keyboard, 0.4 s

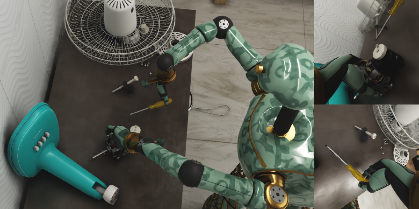R 73 1533 907, 23 82 -53, -19 57 80, 12, tips 13 26 104, 17 50 106, 3 51 105. L -85 1566 763, -28 96 1, 57 18 -80, 71, tips 10 2 104, 17 -83 106, 3 -80 106. Camera 1615, 3 86 50, 100 -3 0

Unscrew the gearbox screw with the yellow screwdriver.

R> a9 f12 w4 k11 q10 l2 x11 thumb -1 0 0 L> x15
